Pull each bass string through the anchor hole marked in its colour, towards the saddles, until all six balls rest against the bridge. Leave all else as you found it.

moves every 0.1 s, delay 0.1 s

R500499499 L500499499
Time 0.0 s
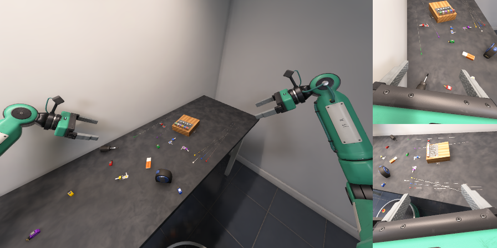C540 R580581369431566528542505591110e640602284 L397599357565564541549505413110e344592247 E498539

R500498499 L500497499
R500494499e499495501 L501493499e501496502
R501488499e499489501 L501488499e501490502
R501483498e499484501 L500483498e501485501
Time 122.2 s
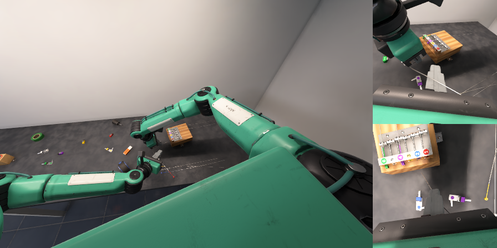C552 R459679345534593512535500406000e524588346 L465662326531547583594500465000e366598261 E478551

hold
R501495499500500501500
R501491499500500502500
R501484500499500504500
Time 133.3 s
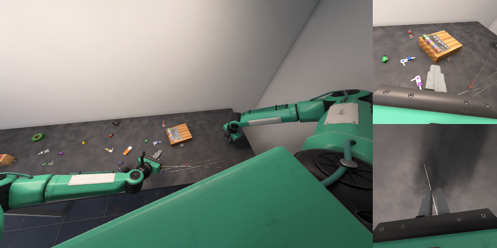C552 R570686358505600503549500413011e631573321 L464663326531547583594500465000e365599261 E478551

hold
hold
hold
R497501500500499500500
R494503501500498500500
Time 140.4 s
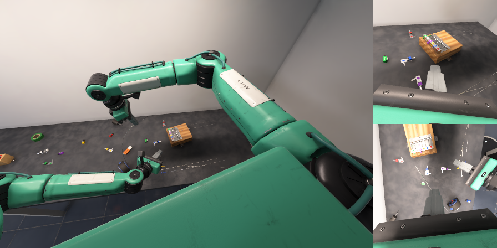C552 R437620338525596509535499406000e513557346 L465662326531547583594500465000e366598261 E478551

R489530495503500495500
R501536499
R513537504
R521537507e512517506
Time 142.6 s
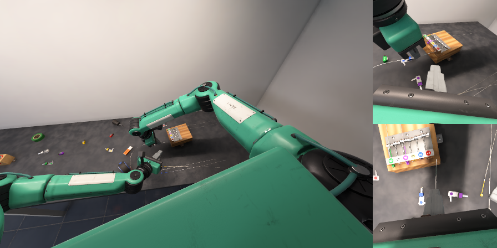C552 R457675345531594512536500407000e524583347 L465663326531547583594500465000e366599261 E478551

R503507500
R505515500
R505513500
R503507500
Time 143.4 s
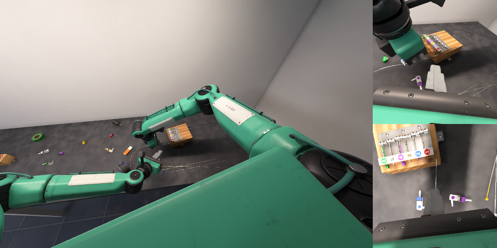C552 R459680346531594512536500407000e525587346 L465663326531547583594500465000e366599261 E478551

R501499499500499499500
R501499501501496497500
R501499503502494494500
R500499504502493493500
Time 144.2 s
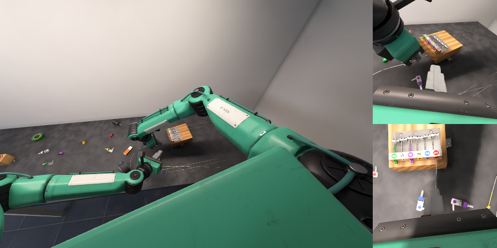C552 R459680348541589518546497411000e518587344 L465663326531547583594500465000e366599261 E478551

hold
hold
hold
hold
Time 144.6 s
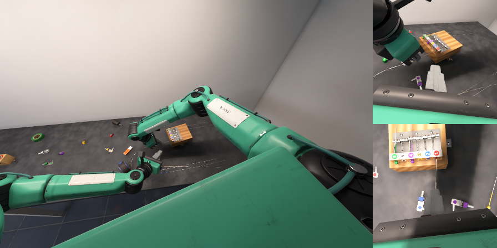C552 R459680348541589518546497411000e518587344 L465663326531547583594500465000e366599261 E478551

hold
hold
hold
R501500499
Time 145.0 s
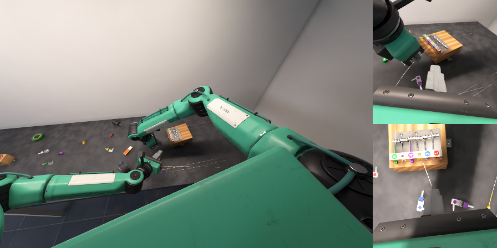C552 R459680348541589518546497411000e518587344 L465663326531547583594500465000e366599261 E478551

hold
hold
hold
hold
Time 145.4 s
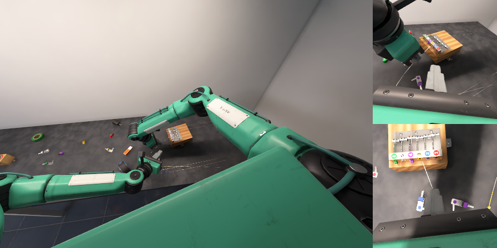C552 R459680348541589518546497411000e518587344 L465663326531547583594500465000e366599261 E478551

hold
hold
hold
hold
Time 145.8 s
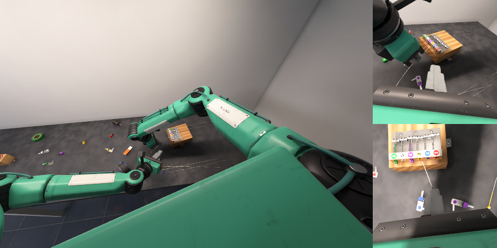C552 R459680348541589518546497411000e518587344 L465663326531547583594500465000e366599261 E478551

R503499496500505502500
R505498492499510503500
R505498490498512503500
R504498490498511502500e505502501
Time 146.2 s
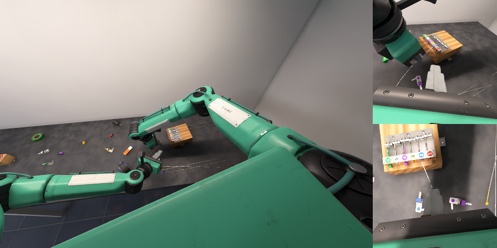C552 R460680345540591512535497406000e521588345 L465663326531547583594500465000e366599261 E478551

R503498494499507501500e502499501
hold
hold
hold
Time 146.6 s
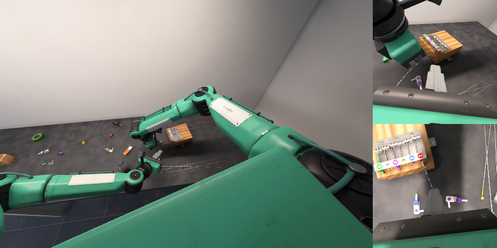C552 R460680344540591509529497404000e522587345 L465663326531547583594500465000e366599261 E478551

hold
hold
hold
hold
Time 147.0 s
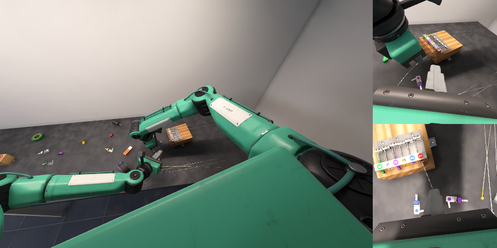C552 R460680344540591509529497404000e521587345 L465663326531547583594500465000e366599261 E478551

hold
hold
R502501499
R502502499
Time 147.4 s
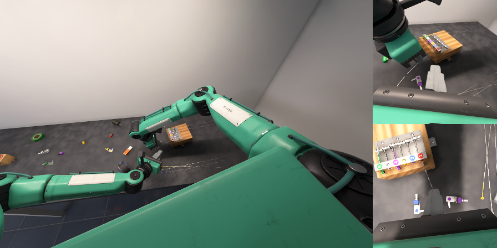C552 R460680344540591509529497404000e522587345 L465663326531547583594500465000e366599261 E478551

R502502500
R501502500
hold
R501500499500500501500
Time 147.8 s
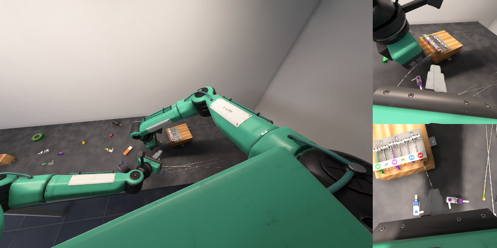C552 R460681344540591509529497404000e521588345 L465663326531547583594500465000e366599261 E478551

hold
hold
hold
hold
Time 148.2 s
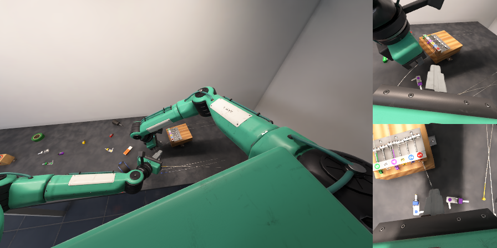C552 R460681344539592509529497404000e522588345 L465663326531547583594500465000e366599261 E478551

hold
hold
hold
hold
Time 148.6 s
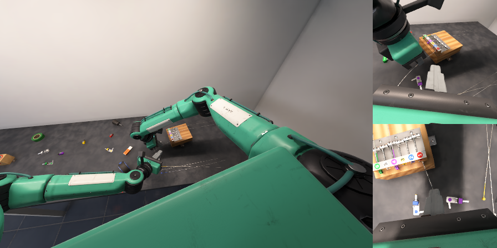C552 R460681344539592509529497404000e522588345 L465663326531547583594500465000e366599261 E478551

hold
R502498500
R503497500
R504497501
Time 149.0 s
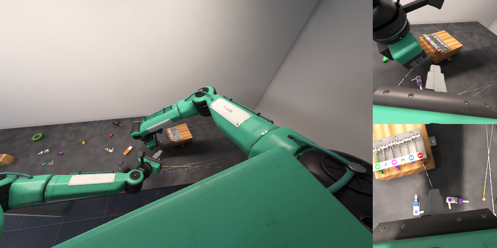C552 R461681344539592509529497404000e522588345 L465663326531547583594500465000e366599261 E478551

R505498501
R505499501
hold
R502499500
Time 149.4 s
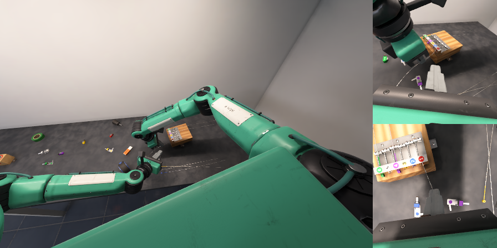C552 R462680345539592509529497404000e524587346 L465663326531547583594500465000e366599261 E478551

hold
hold
hold
R500499498
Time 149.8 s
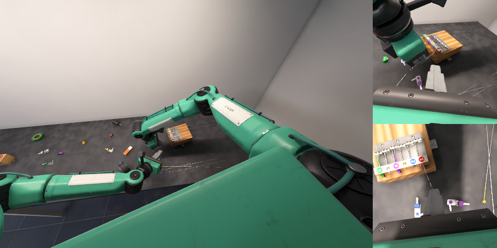C552 R462680345539592509529497404000e524587346 L465663326531547583594500465000e366599261 E478551

R497499497
R496500497
R496500497
hold
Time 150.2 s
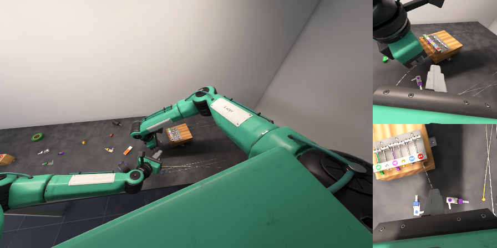C552 R460681344539592509529497404000e522588345 L465663326531547583594500465000e366599261 E478551

hold
hold
hold
hold
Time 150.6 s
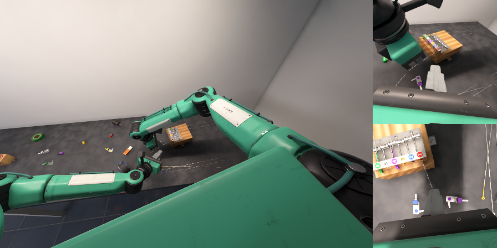C552 R460681344539592509529497404000e522588345 L465663326531547583594500465000e366599261 E478551

hold
hold
hold
R501497499
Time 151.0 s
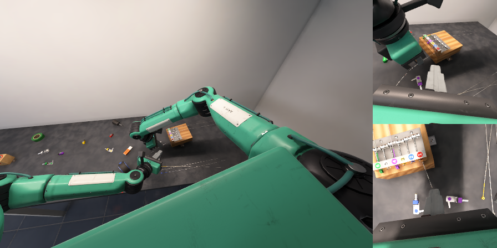C552 R460681344539592509529497404000e522588345 L465663326531547583594500465000e366599261 E478551

R501494499
R501492499
R501493499
R501496499
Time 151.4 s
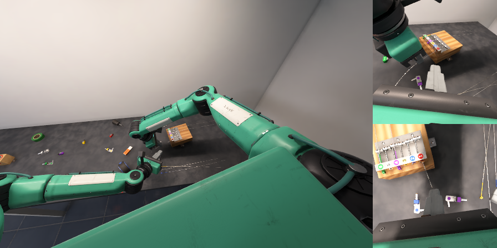C552 R460678343539592509529497404000e522587345 L465663326531547583594500465000e366599261 E478551

hold
hold
R501500500
R502502500
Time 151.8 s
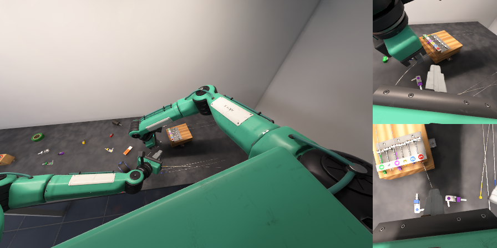C552 R460678344539592509529497404000e522587345 L465663326531547583594500465000e366599261 E478551

hold
R501500499
hold
hold
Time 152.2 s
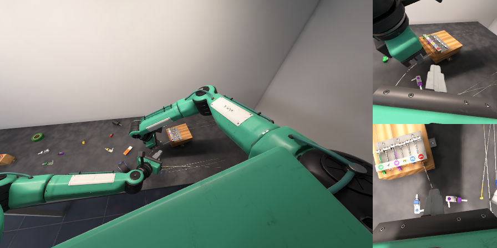C552 R460679344539592509529497404000e522587345 L465663326531547583594500465000e366599261 E478551

hold
R503499500
R505499501
R505498502
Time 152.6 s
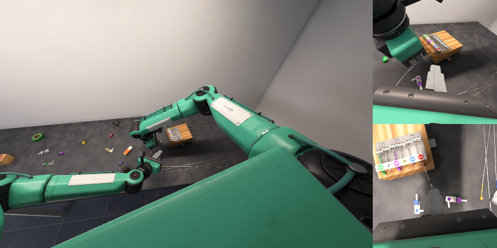C552 R461679344539592509529497404000e523587346 L465663326531547583594500465000e366599261 E478551

R505498501
hold
hold
hold
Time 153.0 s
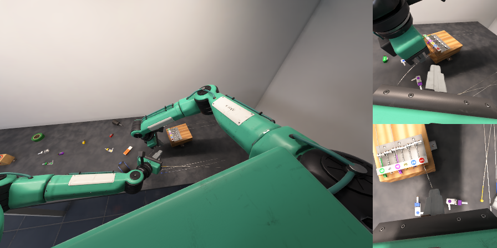C552 R462678344539592509529497404000e524587346 L465663326531547583594500465000e366599261 E478551

R503499501500501500500
R506498503500502501500
R510498504499503502500
R512498505499503502500
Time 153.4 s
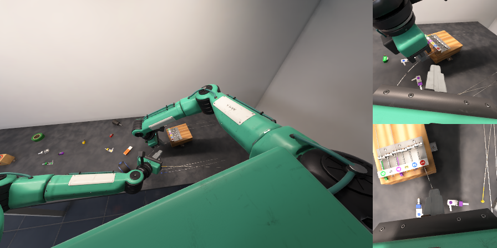C552 R464678346538592507527497404000e527586347 L465663326531547583594500465000e366599261 E478551

R512497505499503502500
R511497506499503502500e511497504
R511497506499504502500e511496504
R511497505500504502500
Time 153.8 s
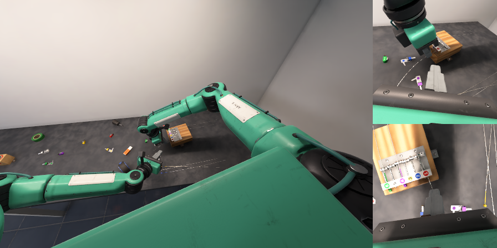C552 R469678348536593504522496403000e533585349 L465663326531547583594500465000e366599261 E478551

R510498504500503501500
R507498503
R504499501
R502499500500500501510
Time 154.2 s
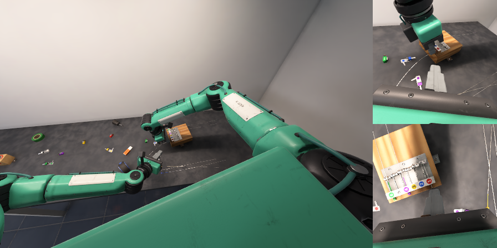C552 R471677350535594503519496402000e536585350 L465663326531547583594500465000e366599260 E478551

hold
hold
hold
hold
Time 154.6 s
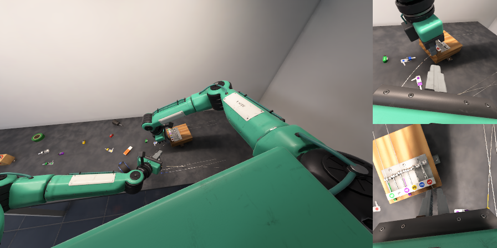C552 R472677350534594503519496402010e537585350 L465663326531547583594500465000e366599261 E478551

R500498499499499502500
R500496499499496506500
R501493500499493510500
R502492500499492513500
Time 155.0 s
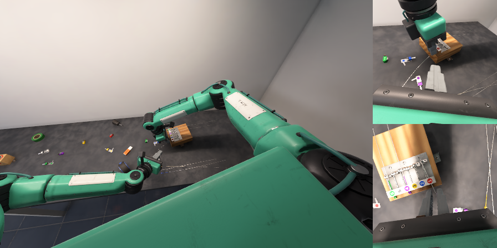C552 R471676350526597503525497403010e542583352 L465663326531547583594500465000e366599261 E478551

R502491500498491515500
R502491501497492516500
R506492502496495516500
R509494502494498517500
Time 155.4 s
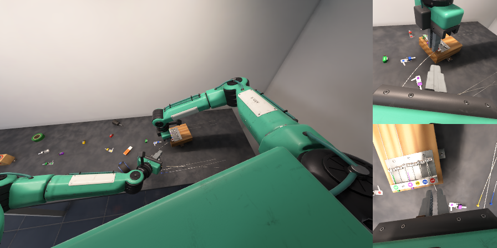C552 R472672351502600501536500407010e558582353 L465663326531547583594500465000e366599261 E478551

R511494502493500517500e544502497
R512494503493500517500e542502495
R511495503494500517500
R510498503494500516500
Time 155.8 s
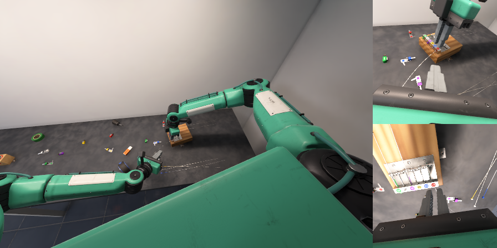C552 R477669353477597491536500407010e577583351 L464663326531547583594500465000e366599261 E478551

R509502503493500516500
R509505504493500516500
R508506503495500515500
R507507502496500512500
